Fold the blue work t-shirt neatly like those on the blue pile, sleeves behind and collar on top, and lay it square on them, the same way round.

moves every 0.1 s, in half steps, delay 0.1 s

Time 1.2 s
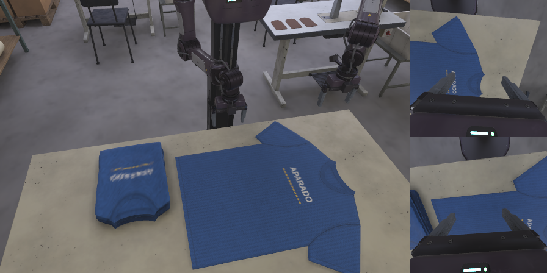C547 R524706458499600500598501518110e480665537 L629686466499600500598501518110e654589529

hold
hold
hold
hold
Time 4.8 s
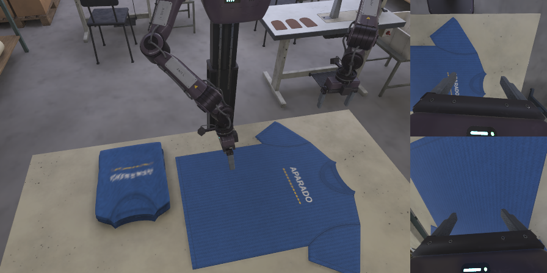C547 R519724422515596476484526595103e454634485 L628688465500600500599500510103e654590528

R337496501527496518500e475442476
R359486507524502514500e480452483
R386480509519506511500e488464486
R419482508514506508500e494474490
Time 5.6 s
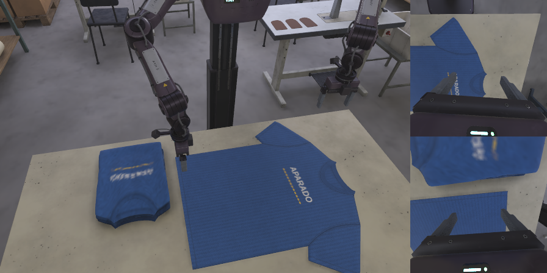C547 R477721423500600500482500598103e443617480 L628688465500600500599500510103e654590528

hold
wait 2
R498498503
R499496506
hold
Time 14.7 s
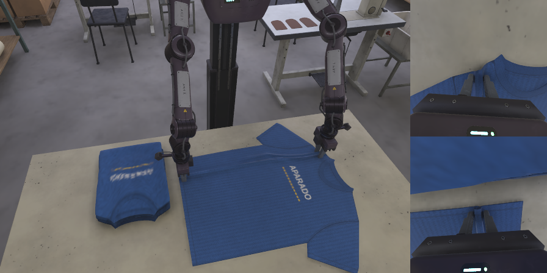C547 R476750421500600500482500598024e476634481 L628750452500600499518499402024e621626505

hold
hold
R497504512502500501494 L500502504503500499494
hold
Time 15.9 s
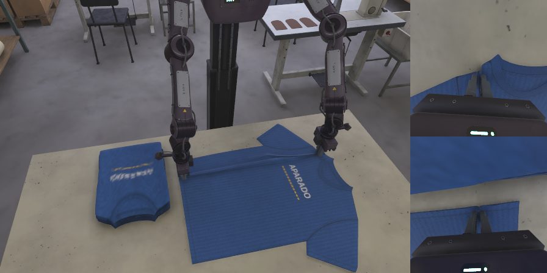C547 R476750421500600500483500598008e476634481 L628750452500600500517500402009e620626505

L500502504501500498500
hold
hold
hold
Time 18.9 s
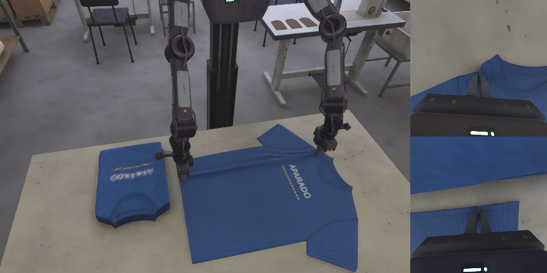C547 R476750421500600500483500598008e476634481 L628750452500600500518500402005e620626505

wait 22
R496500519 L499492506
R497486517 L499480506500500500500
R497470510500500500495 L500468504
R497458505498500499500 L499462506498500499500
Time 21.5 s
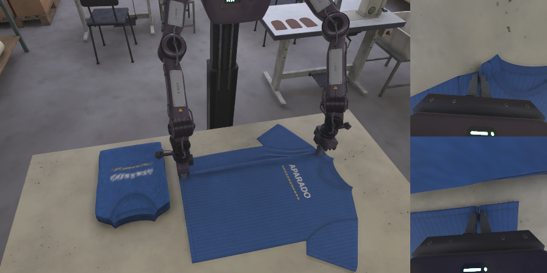C547 R476750422500600500483500598007e467632480 L628749453500600500518500402005e623624506

R498456508 L500460507
R500454507498500499500 L500458507
R500454507 L500456504497500501500
R499452506498500499500 L501454503
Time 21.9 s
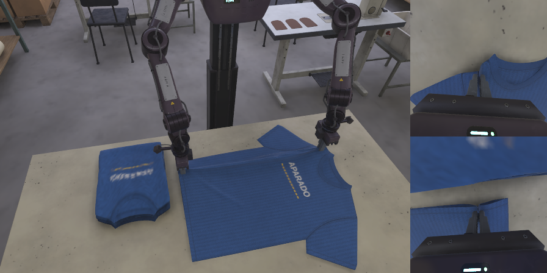C547 R476742423500600499483501598004e454625479 L628742453501600499518499402005e631616507

R497450505 L500450504
R497450505498500499500 L500448504
R499446506 L500446504498500499500
R499444506497500501500 L500446504
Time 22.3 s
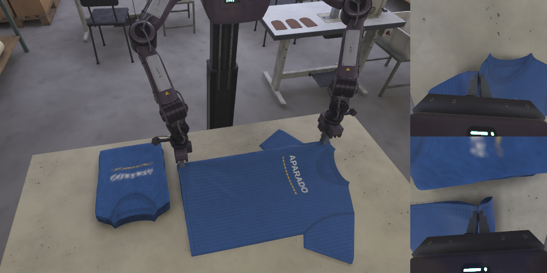C547 R476730423501600497482503598003e445619480 L628730453500600497518497402005e638609510

R499444506 L500444507498500499500
R499444506498500499500 L501444505
R498442503 L501444503497500501500
R496444507 L499442502
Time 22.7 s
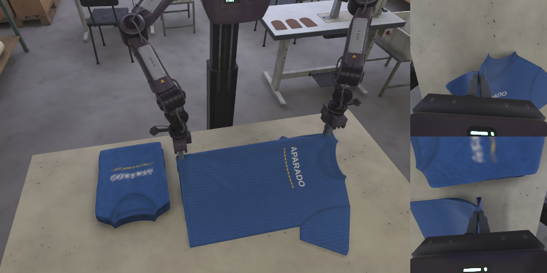C547 R475718424501600496482505598003e437614482 L628718454501600496518496402005e643602514

R499444506497500501500 L500444504498500499500
R499444506 L500446504498500499500
R497446505 L500446504
R500448504498500499500 L500446504498500499500
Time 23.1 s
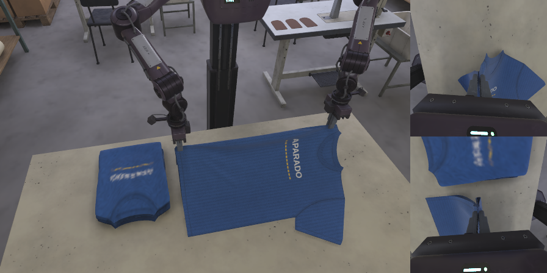C547 R475706425501600494482506598003e432609484 L628706454501600494518494402005e648596518

R500450504 L501450505
R499454506 L500454504
R498456503498500499500 L501456503497500501500
R498458503 L501458503
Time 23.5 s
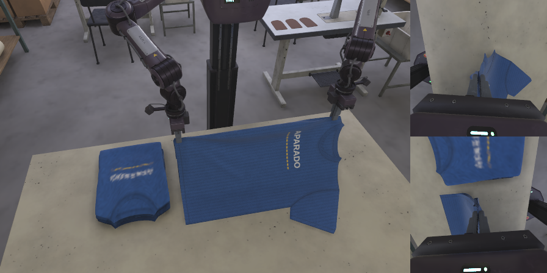C547 R475695425501600493482507598003e429605485 L628695455502600493518493402005e650591522

R499462506e496478500 L501462503
R500464504497500501500e500482496 L498464503
R499468502e498484499 L500468504498500499500
R498474503e503488495 L500474504
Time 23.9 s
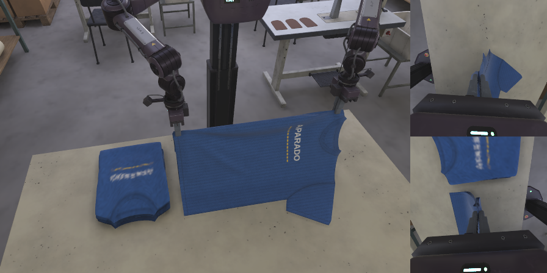C547 R475687426502600492482508598003e427601486 L628686455501600492518492402005e652588524

R498484503e502490497 L501484503
Re505498496
hold
hold
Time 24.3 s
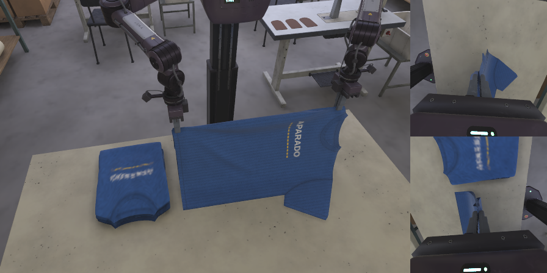C547 R474683426502600492483509598003e426599486 L628683455501600491518491402005e652587526

hold
hold
hold
hold
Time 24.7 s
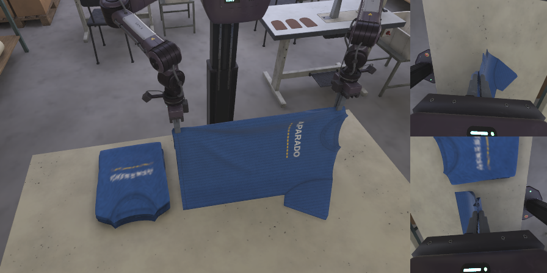C547 R475684426502600492482508598003e426599486 L628683455502600491518491402005e652586525

hold
hold
hold
hold
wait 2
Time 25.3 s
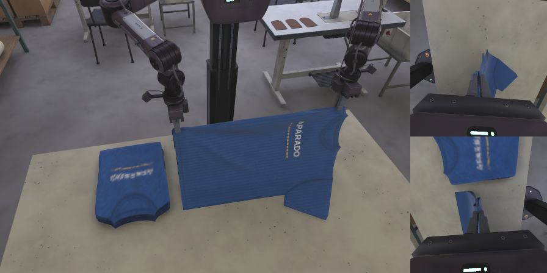C547 R475684426502600492482509598003e426599486 L628683455502600491518491402005e652586526

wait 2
R500488504 L500488504
R499476509e497486501 L498476508498500499500
R498468511498500499500e495472501 L498468511
R497464512e494470503 L498464511
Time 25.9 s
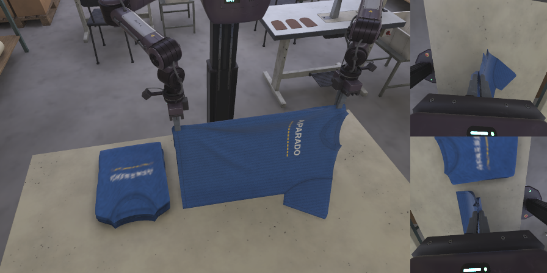C547 R475681426502600491482509598003e426597487 L628680455502600491518491402005e653586527

R497460512497500501500e496472502 L498460511498500499500
R497458512497500501500e496470500 L498458511
R497454512e492468505 L498456511497500501500
R497452512498500499500e494470506 L497454512
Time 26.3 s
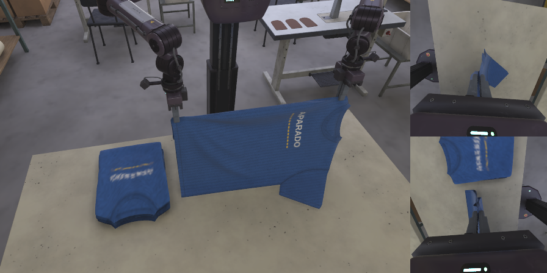C547 R474673428502599490482511598003e423590488 L628673457502599490518490402005e654583530

R499452513e497468505 L497450512498502499500e503476511
R498454515497500501500e497468505 L497452512497502498500e500468512
R496454514e496470507 L497454512e496466507
R497454512498500499500e499470506 L497454512e498470508
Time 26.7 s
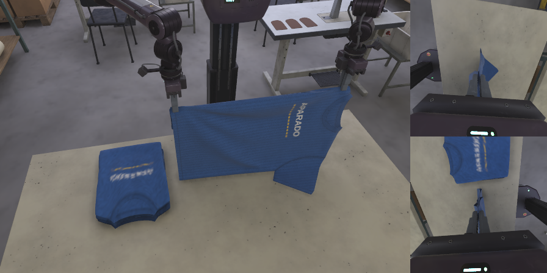C547 R474662431502599488483512598003e421584491 L627661460502599487517487402005e656578534

R498460511498500499500e499472506 L497460512498500499500e497478505
R498464511e501474505 L499464509e499480506
R498468508e502478504 L499470509e496478502
R498474508e501484503 L499474509e496482502
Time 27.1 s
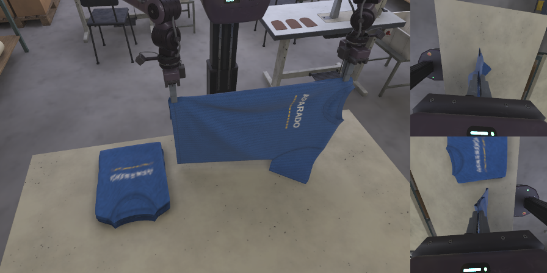C547 R473653433503599487483513598003e420577493 L627653461503599487517486402005e655573537

R499486506497500501500e502490501 Le497490498
R500494504
L499498502498500499500
hold
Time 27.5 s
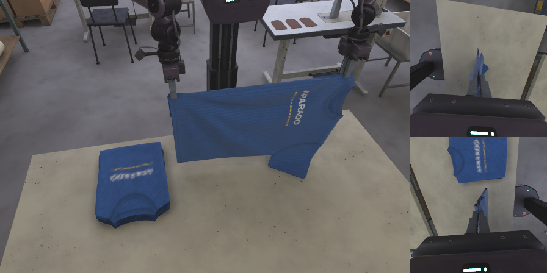C547 R473651434502599486483514597003e419575494 L627651462503599487517486402005e655570538

hold
L501498503
hold
hold
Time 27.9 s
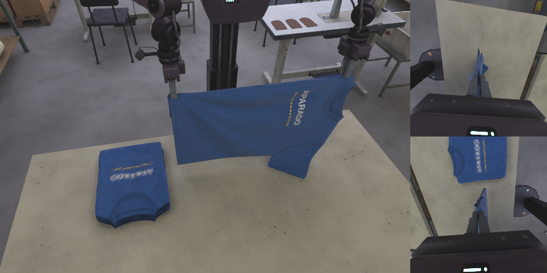C547 R473651434502599486482514597003e419575494 L627651462503599486517486403005e655571538

hold
hold
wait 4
R499490506 L499490506
R499482509e501488503 L499480509
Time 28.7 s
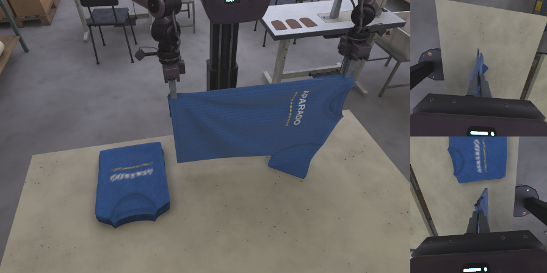C547 R473651434502599486482514597003e419575494 L627651462503599486517486403005e655571538

R497474512498500499500e500478507 L497474512497500501500
R496472514e499478509 L498472515e499486509
R498468515498500499500e499478509 L498468515498500499500e497478510
R497466517497500501500e500476512 L498466515498500499500e498482508
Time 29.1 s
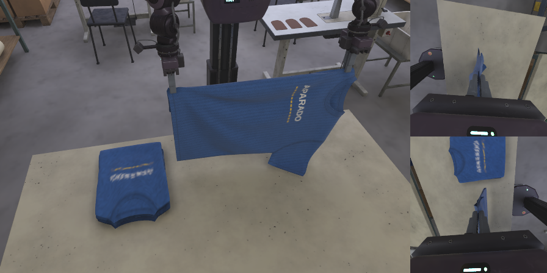C547 R473645436503599485483515597003e418572497 L626645464502599485518485403005e656569541

R495464516e499474513 L495464516497500498500e498488511
R495462516497500501500e499474513 L497462517e499484513
R497460517e500474516 L499462518498500499500e497478512
R497460517498500499500e500474516 L498460520497500501500e496482514
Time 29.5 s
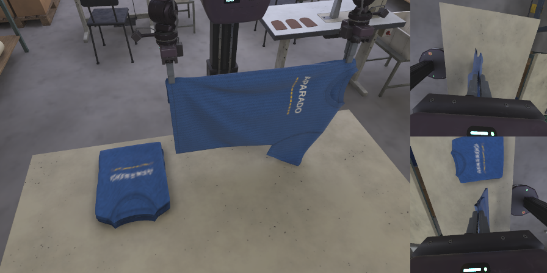C547 R472637439503599483482517597003e417567501 L626637467503599483517483403005e656566544

R496460519497500498500e499476518 L496460519497500501500e496484514
R496460519e498482515 L497460517497500498500e496484511
R497464517497500501500e500484512 L497464517e495480513
R498466515e502480513 L497466517498500499500e494478515
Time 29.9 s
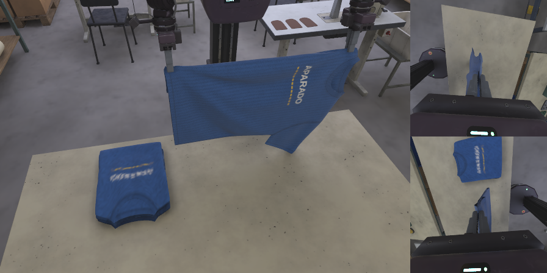C547 R472629442504598481483519597003e416562505 L625629471504598481518481403005e656563549

R496468514497500501500e504478514 L497468512e494476515
R497470512e503480515 L497472512498500499500e493478512
R498476511498500499500e503482511 L497476512498500499500e494482510
R498480511e504484509 L498478511e495486509
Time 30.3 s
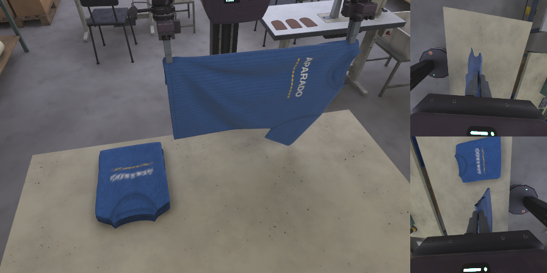C547 R471623444504598480483520596003e416559509 L625623473504598480517479404005e654558553

R498488508 L500486507e497490505
hold
hold
hold
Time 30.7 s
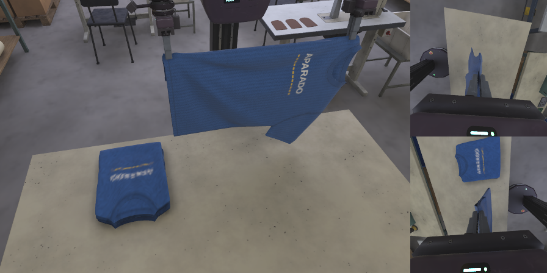C547 R471621445504598480483520596003e416557511 L625620474504598480517479404005e654556554

hold
hold
hold
hold
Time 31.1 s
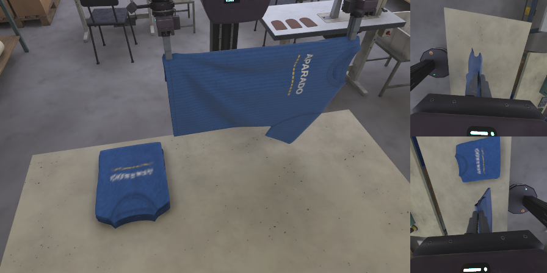C547 R471621445504598480483520596003e416557511 L625621474504598480517479404005e654557554

hold
hold
hold
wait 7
R500512496497500501500 L500512496497500501500
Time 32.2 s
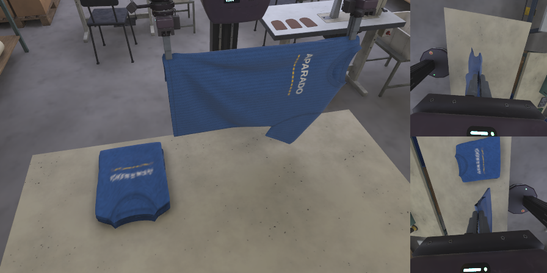C547 R471621445504598480483520596003e416557511 L625621474504598480517479404005e654557554

R502526489 L501526491496500500500
R503530488497502498500 L503532488
R503528483 L503530483497500498500
R503526479496500500500 L503524479
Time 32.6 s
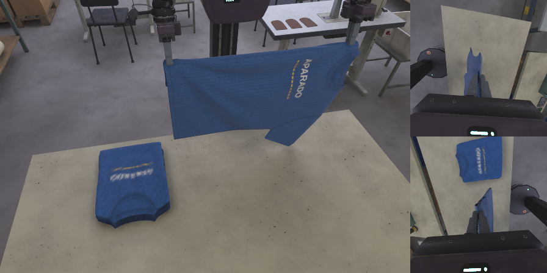C547 R472625443504598479483522596003e416558509 L625625472504598478518478404005e654558553

R503522476495500501500 L505520475496500500500
R504518474494500499500 L505520475494500499500
R505518475 L505520475494500499500
R504520477496500500500 L505520475496500500500
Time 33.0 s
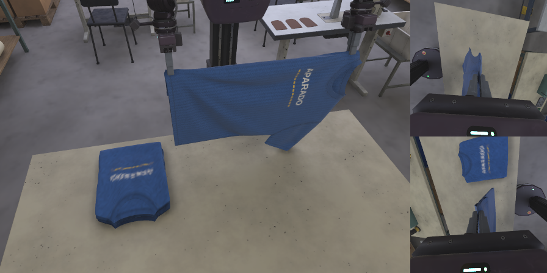C547 R473631437504597476483524596003e417559506 L626631466505597476517475405005e654559550

R504524477494500499500 L504522477496500500500
R504524477494500499500e507514481 L504524477496500500500e501512479
R502524478496500500500e508514479 L504524477494500499500e502514478
R504524477496500500500e508516479 L504524477e502516478
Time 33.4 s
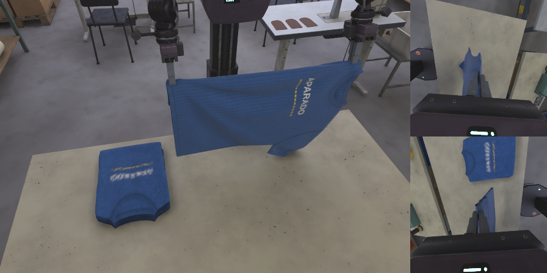C547 R474636432505596473483527595003e419561503 L627636460505596473517473405005e654560546

R504524477496500500500e506518478 L505524480496500500500e502520478
R503522479496500500500e507516481 L505524480496500500500e501516479
R503522479494500499500e507516481 L504522477494500499500e499516478
R503524479e507520481 L504522477e500520477
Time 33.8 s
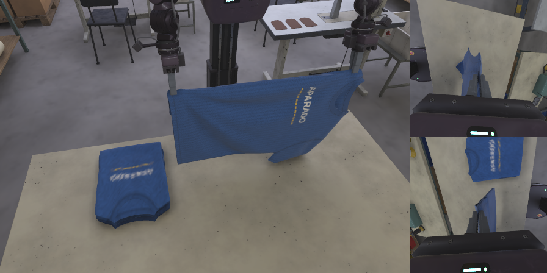C547 R475642426505595471483530594003e420564499 L628642454505595470517470406005e655564542

R503524479497500498500 L503524479497500498500
R504524477496500500500 L503524479496500500500
R504524477496500500500e511514481 L504522477494500499500e498514480
R504524477494500499500e508522479 L506524478e499522478
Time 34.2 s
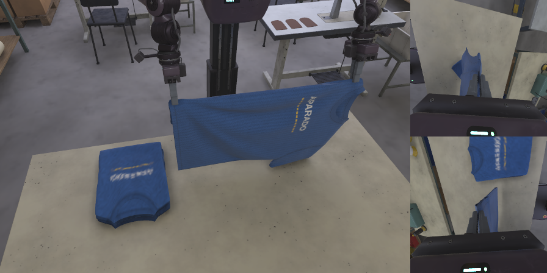C547 R476648420506595468484533593003e421568495 L629648449506594468517467407005e654567538

R503524479e508518482 L505524480496500500500
R502522478496500500500 L503524479496500500500
R503522479496500500500 L504522477494500499500
R504524477494500499500 L504522477
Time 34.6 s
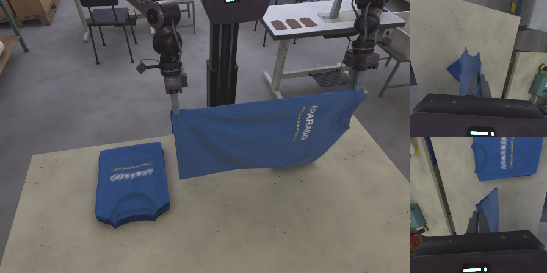C547 R477653415506594466484535592003e423571492 L630653444506594465517465408005e654571534

R504524477 L503524479497500498500
R503524479496500500500 L504524477495500497500
R503522479496500500500e513524482 L504524477494500499500e496524479
R503522479494500499500 L505522480496500500500e497528482
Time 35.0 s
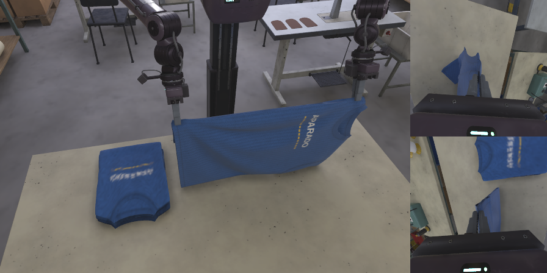C547 R478659410507593463484538591003e425573489 L631658438507593463517462409005e653573530

R502522480 L506522482496500500500e493516480
R502512489 L502512489
L501502498
hold
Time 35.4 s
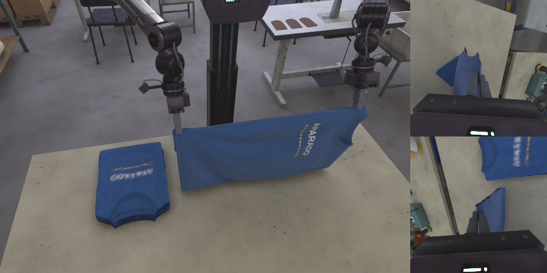C547 R479664404507592461484540590003e427577486 L632664433507591460517459410005e652577528

R498496503
hold
hold
hold
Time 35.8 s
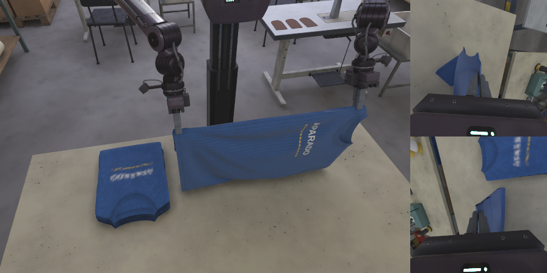C547 R479664405507592460484540590003e427577486 L632664433507591460516459410005e652577528

R500500500
hold
R498498503
hold
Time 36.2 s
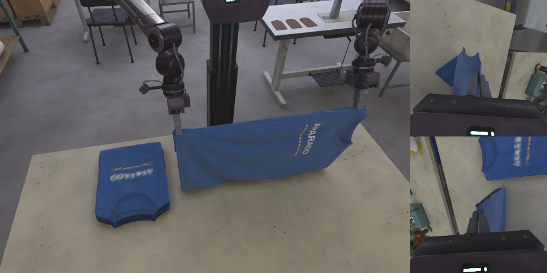C547 R479664404507592460484540590003e427577486 L632664433507591460516459410005e652577528

hold
hold
hold
hold
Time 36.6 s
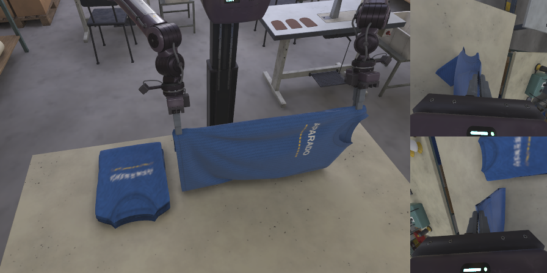C547 R478664404507592460484540590003e427577486 L632664433507591460516459410005e652577528

hold
hold
hold
hold
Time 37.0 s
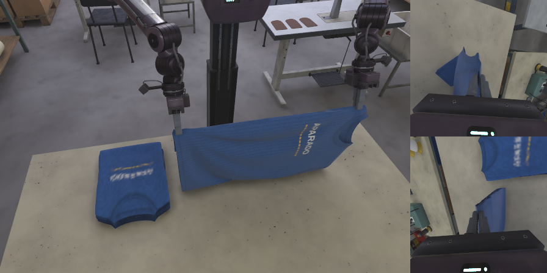C547 R479664404507592460484540590003e427577486 L632664433507591460516459410005e652577528

hold
hold
hold
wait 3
R502496489496500500500 L502496489498500499500
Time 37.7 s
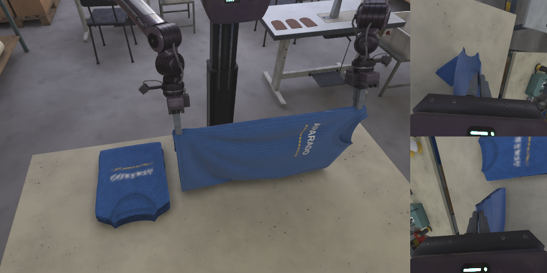C547 R479664404507592460484540590003e427577486 L632664433507591460516459410005e652577528

R504496477 L503496479496500500500
R505496473496500500500 L505498473494500499500
R504498474494500499500 L506498474494500499500
R504496474494500499500 L506494474494500499500
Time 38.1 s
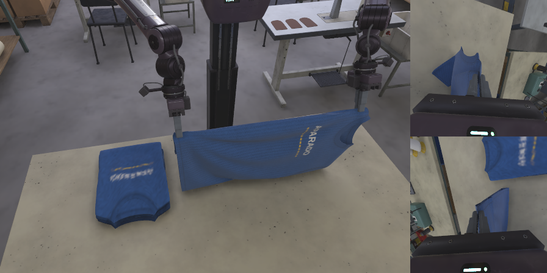C547 R479664401507591459484542589003e429577484 L632663430508591458516458411005e651577525

R504494474494500499500 L505494475
R505494475 L504496477496500500500
R505498475496500500500 L504496474494500499500
R505500475494500499500 L506500474494500499500
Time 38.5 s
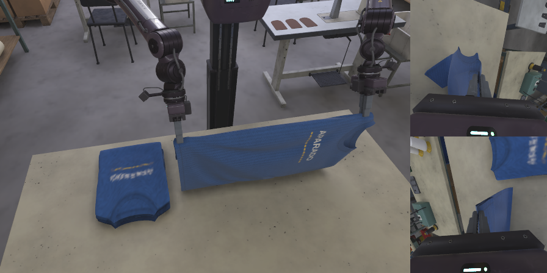C547 R480664394508589455484545588003e432578482 L634663422508589455516454412005e650578522

R503504476494502499500 L505504475494500499500
R503506476494500499500 L504506477494500499500
R503506476494500499500 L504506477495500497500
R503506476496500500500 L504504477495500497500
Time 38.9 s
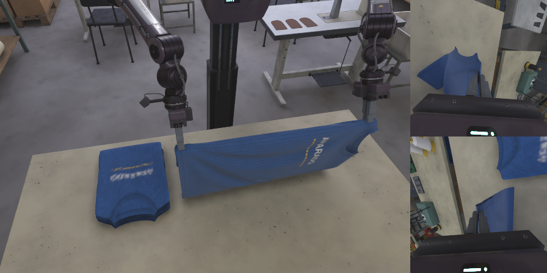C547 R482665387509587452485549586003e434579480 L635664416509587452516451414005e648579519

R505506480496500500500 L503504479496500500500
R503502488 L503502488
L501500498498500499500
hold
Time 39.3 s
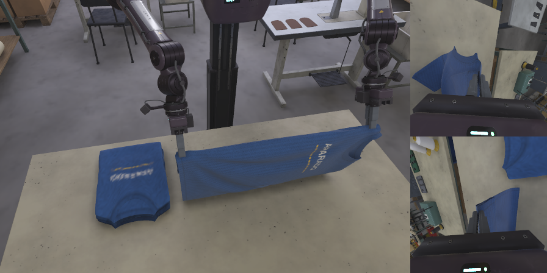C547 R482666382509586450485551585003e437581478 L636666411509586450515449415005e646581516

hold
hold
hold
hold
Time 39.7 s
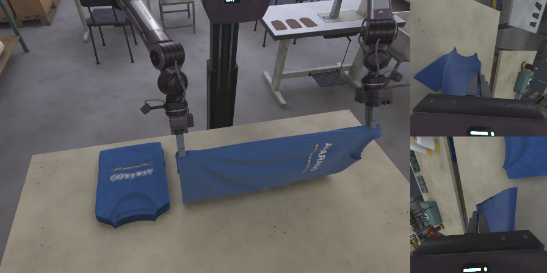C547 R482666383509586450485551585003e437581478 L636666411509586449515448416005e646581516

hold
hold
hold
hold
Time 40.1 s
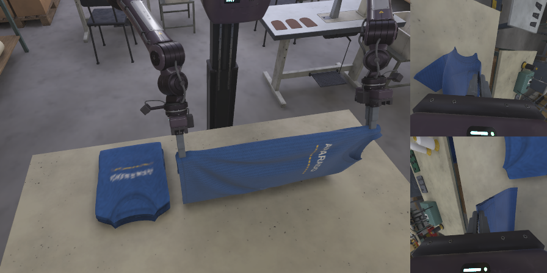C547 R482666382509586450485551585003e437581478 L636666411509586449515449416005e646581516

hold
hold
hold
hold
hold
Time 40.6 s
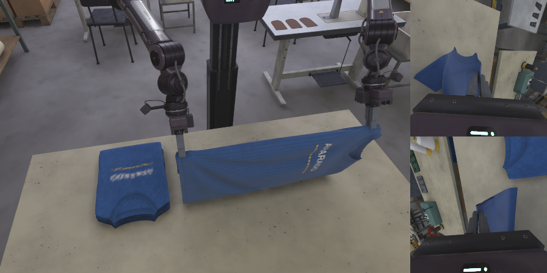C547 R482666382509586450485551585003e437581478 L636666411509586449515448416005e646581516

hold
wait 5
R500508496497500501500 L501506494
R502516485 L504516486497500501500
R502522480498500499500 L504522481496500500500
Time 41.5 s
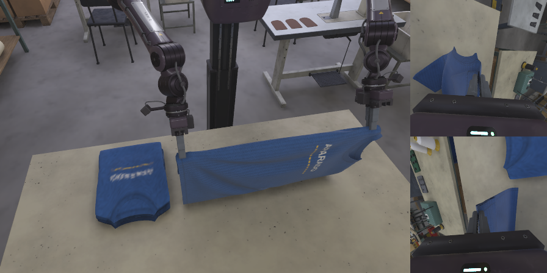C547 R483668381509586449485552584003e438581478 L636667410509586449515448416005e645581516

R504520481497500498500 L504520481e480514474
R503520483 L503520483e477512472
R500518484497500501500 L503518483497500498500e478512475
R502520485497500501500 L502518485e479520476
